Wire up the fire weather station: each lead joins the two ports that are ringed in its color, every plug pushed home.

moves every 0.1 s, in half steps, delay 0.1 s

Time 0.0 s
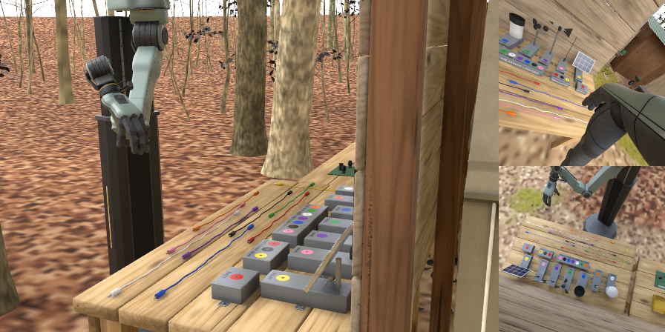C513 R408574658500600500569500428115t519487648i527625649m505626650r484626645e395578736

hold
Rm500498500
Ri497500500m500477498r500488501
Ri495500500m501448482r500451492
Ri494500499m502437455r502431465
Ri495500499m502456451r503443438
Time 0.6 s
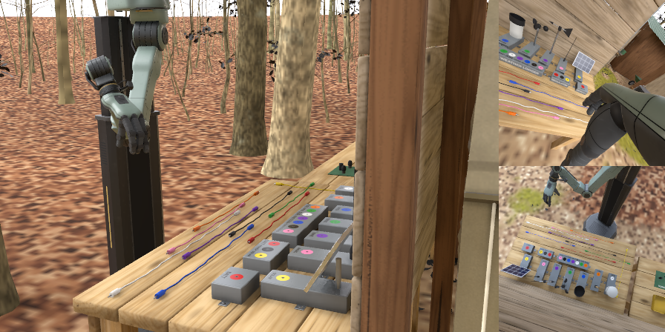C513 R408575658500600500569500428104t519487648i524625649m505596645r484604646e395578736

Rm502483467r504475447
Rm501496487
Rm500499493
Ri500501500m500500494r500500498
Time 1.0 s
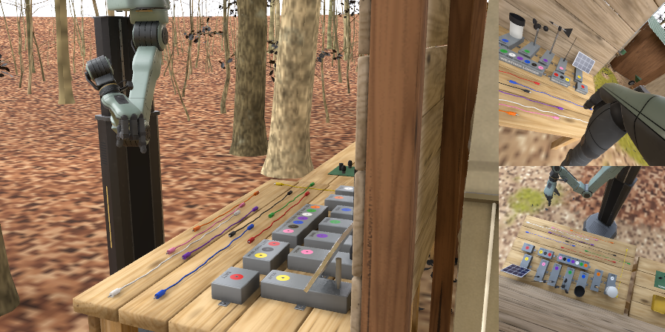C513 R408575658500600500569500428080t520487647i520620650m508553595r487548582e395578736

R507494507501508496500t500503501i500498500m500500496
R517486518503520491500t500507501i500494500
R529492532502530486500t500510501i500492500
R539506543503540481500t500510500i500491499
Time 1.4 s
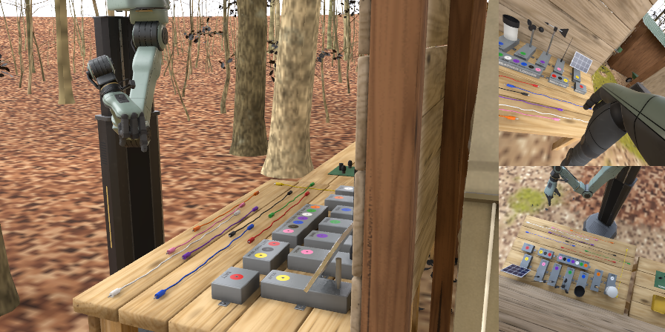C513 R410573659503600501564499423075t520490648i520616650m508553590r487548580e396578737

R542520550503544479500t500510500i500491500
R541528552503544479500t500510500i500490498
R539534553505544479500t500510499i500490492
R536536551505544479500t500510495i501490486
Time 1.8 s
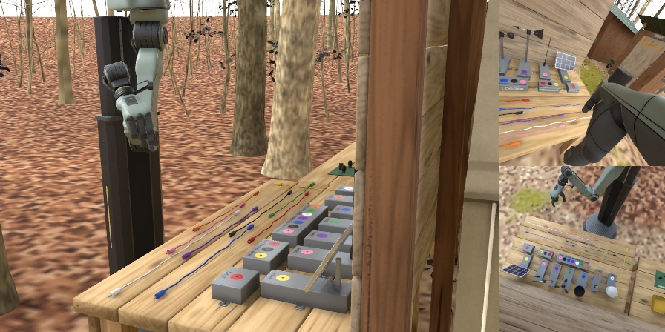C513 R420577670518598499535493407055t520504649i520603650m508553590r487548580e401587754

R532534548503540481500t500510488i502491484
R525530543504534485500t502510483i502492489
R514520528502522490500t502508485i502491495
R506508511t501508492i501491499
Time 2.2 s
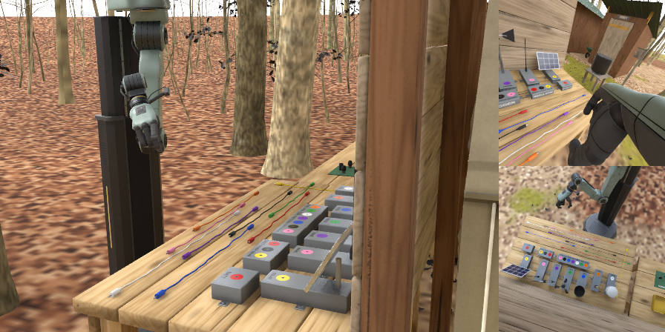C513 R427584680531595494504492400033t521519637i522589631m508553590r487548580e405592775

Rt500509497i500495500
Rt500501501i500499500
Rt500495501i500499500
Rt500497500 B500500503
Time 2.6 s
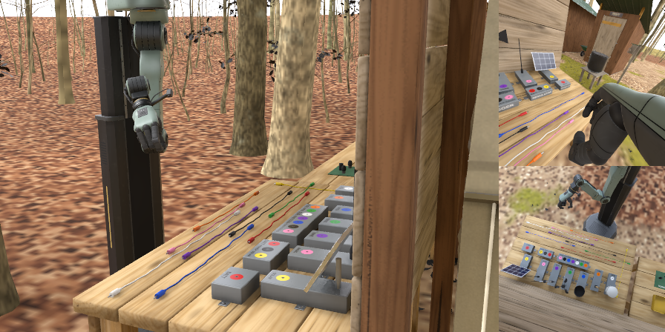C513 R428585681533594493500493400020t522528629i523582630m508552590r487548580e405593778

Rt500503499 B500500512
Rt500508499 B500500525
R502500500t500502499i500498499 B500500537
Rt501502499i501496499m500500497r500501497 B500500546
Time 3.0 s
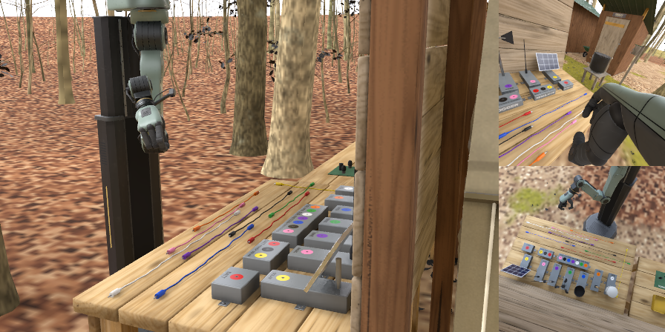C513 R433585682533594494504493400019t522528629i523581630m508552590r487548580e406593779

R502500502t500501500i500500501m500500501r500501500 B500500553
Rt501500500i500500501m500500501r500500501 B500500557
Rt500503499i500499499m500500499r500500499 B500500559
Rt500502500i500501499m500501500r500500501 B500500556
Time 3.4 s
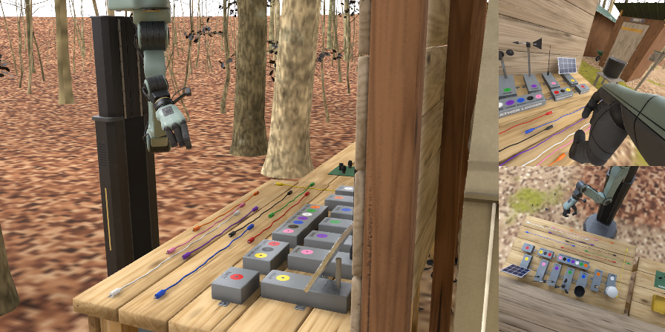C513 R452585691533594500520493402017t522530628i523579631m508552590r487549579e410593781

Ri500501500m500500501r500500501 B500500551
B500500544
B500500534
B500500522
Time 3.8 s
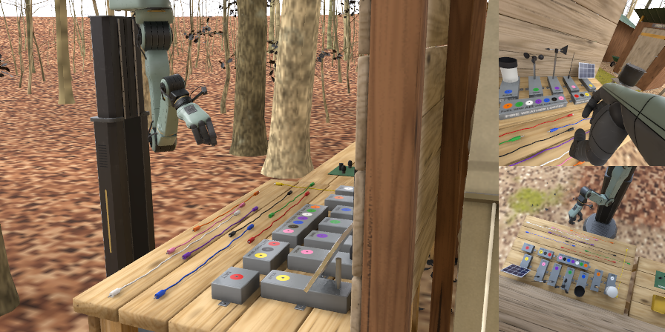C513 R469585701533594505535493407015t523532628i523580630m508552590r487549580e414593784

B501500509
R498500498 B506500502
B517500499
B530500499
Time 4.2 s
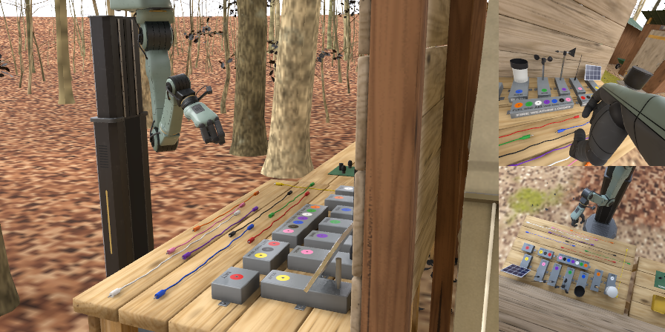C513 R473585704533594506539492408015t523532628i523580630m508552590r487549580e415593785

B541500499
R510504496 B548500500
B552500500
B552500500
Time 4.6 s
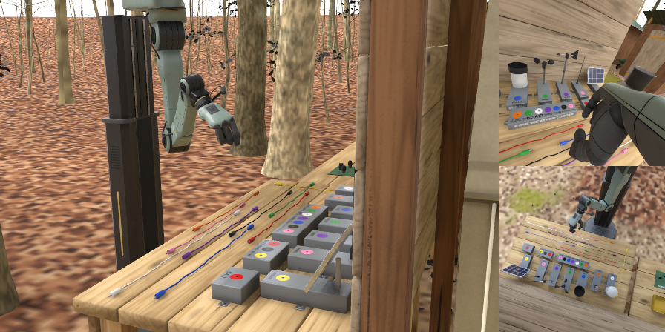C513 R486585699533594506539492408015t523532628i523580630m508552590r487549580e430593778

B549500500
B543500500
B534500500
B522500500
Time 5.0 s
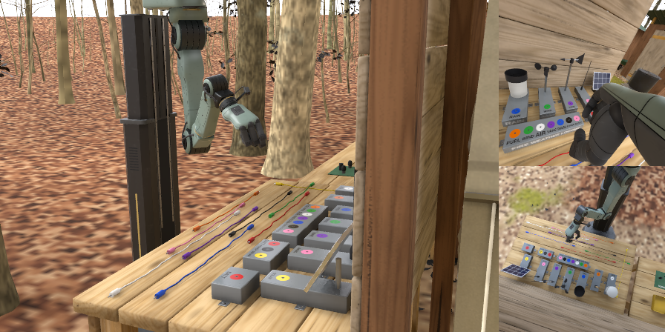C513 R509585689533594506539493408015t523532628i523580630m508552590r487549580e450593770

hold
B501500494
B499500482
B499500468
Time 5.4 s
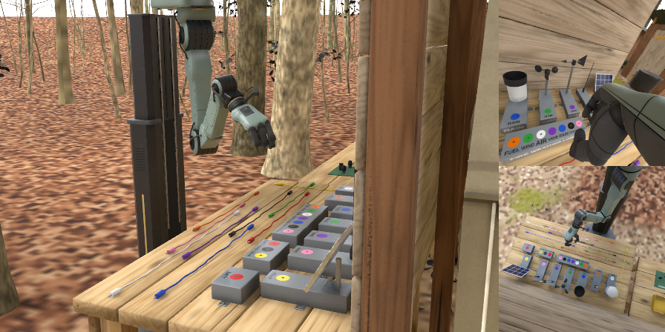C513 R513585686533594506538493408015t523532628i523580630m508552590r487549580e455593767

R501502496 B500500457
B500500450
B500500445
B500500442
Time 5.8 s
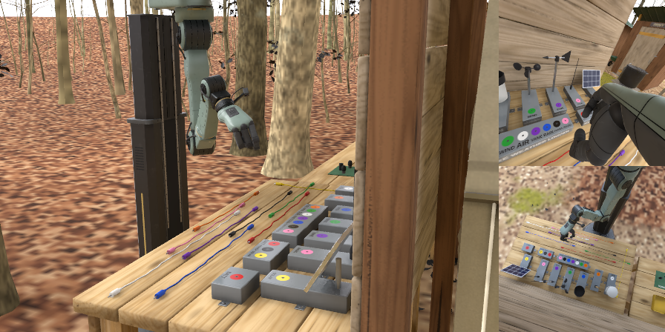C513 R503585678533594503529493405015t523532628i523580630m508552590r487549580e453593765

B500500443
B500500447
B500500454
B500500464
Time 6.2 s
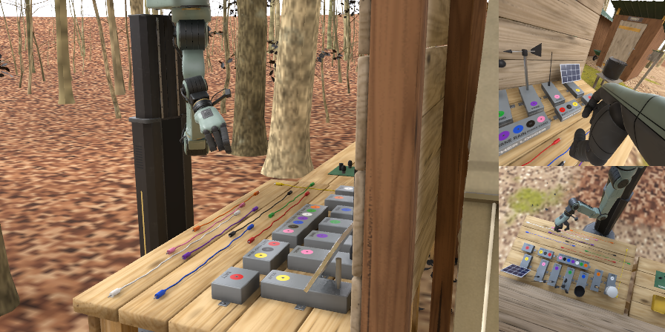C513 R480585667533594496510493401015t523532628i523580630m508552590r487549580e449593761

B500500475
B500500488
R504500501
hold
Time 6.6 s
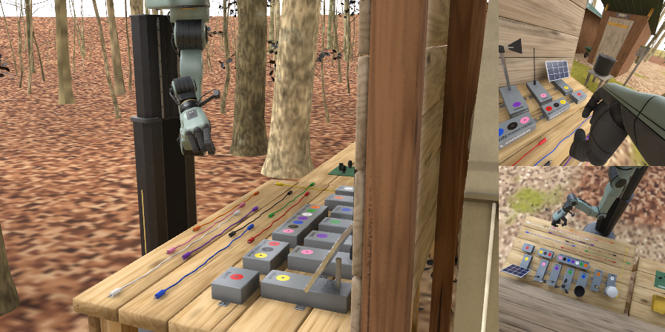C513 R470585663533594494502493400015t523532628i523580630m508552590r487549580e447593760

hold
hold
R514512502498518498500
R529526504495536497500
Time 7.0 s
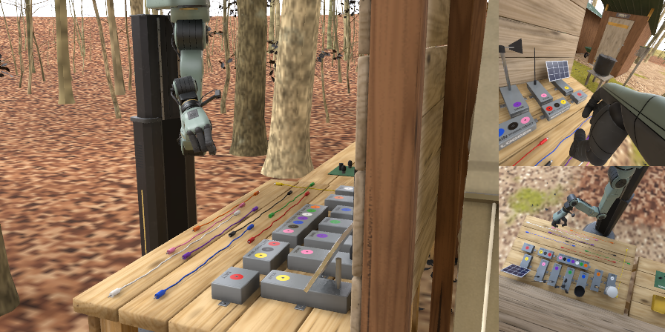C513 R471585664533594494502493400015t523532628i523580630m508552590r487549580e447593760

R535538507493544495500
R535546507493546495500
R533552505493548495500
R531554503493548495500
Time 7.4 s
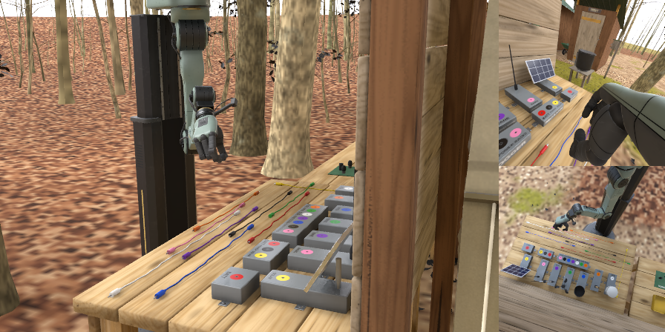C513 R477591664532593482476490404015t523532628i523580630m508552590r487549580e446593773

R529552504493546495500
R531552503491546495500
R531554505493548495500
R531554503493548493500
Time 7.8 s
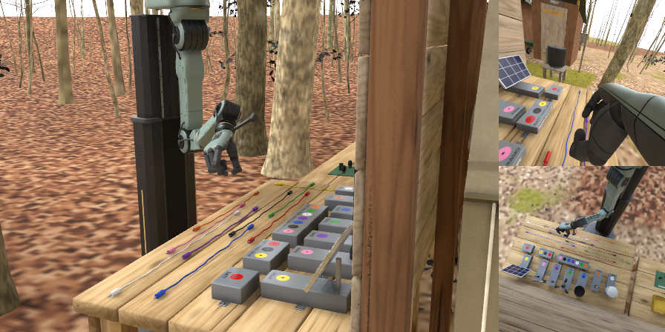C513 R484604664525590465439486422015t523532628i523580630m508552590r487549580e444593777

R533556501493550493500
R535562503493554493500
R535564503493556493500
R535562503493556493500
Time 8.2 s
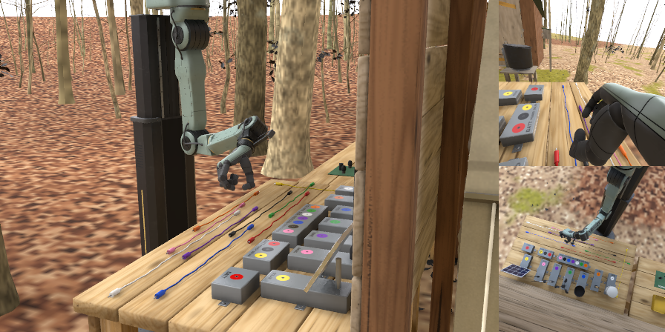C513 R491617664513587452413486452015t523532628i523580630m508552590r487549580e449593769

R533560501495552493500
R531558501495550495500
R526554500495548495500
R524552500497544494500
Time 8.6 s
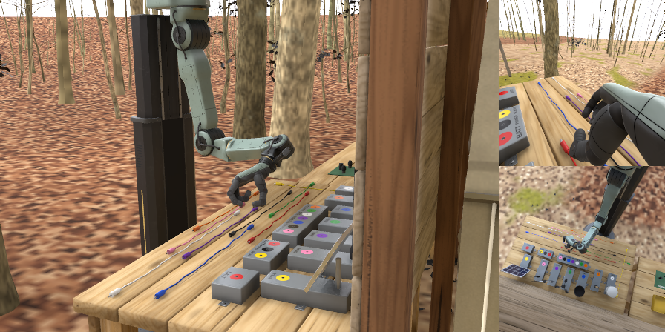C513 R497630664495583445401488491015t523532628i523580630m508552590r487549580e464591757

R522552501497540494500
R514540502497530494500
R504518501
hold
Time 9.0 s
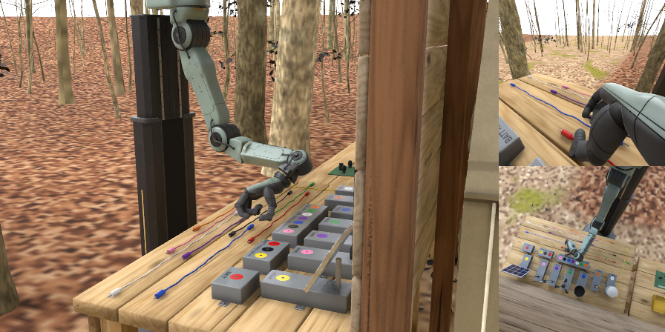C513 R501640664482581444402491519015t523532628i523580630m508552590r487549580e478585747

R498500500502500500500
R500500500
hold
R499504496
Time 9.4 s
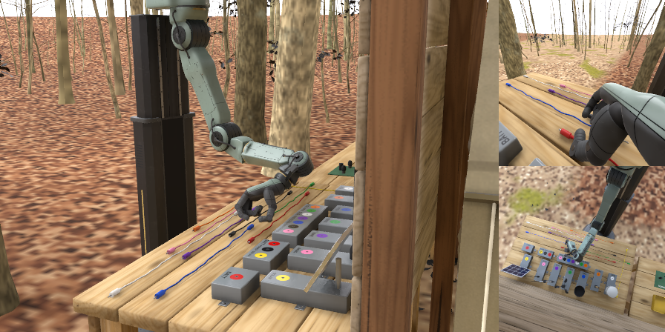C513 R501641664480581445403492523015t523532628i523580630m508552590r487549580e478585746

R496510488
R494518477
R493526467502500498500
R492530465
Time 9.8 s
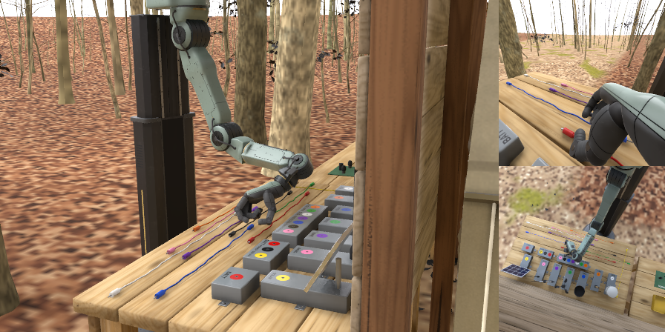C513 R501644661480582446403492523015t523532628i523580630m508552590r487549580e479584744

R493530471
R497526480
R497518492
R500508500
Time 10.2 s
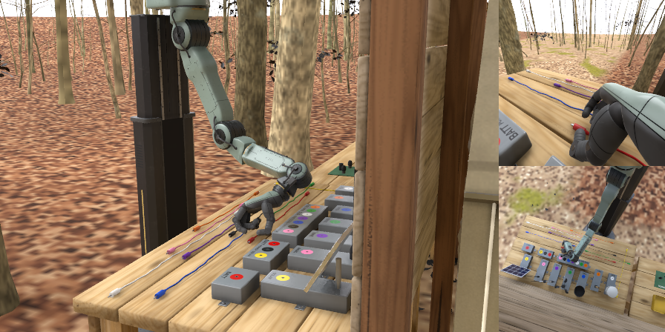C513 R499650655481582446403492523015t523532628i523580630m508552590r487549580e482581739

hold
hold
R500500500
hold
R500502500
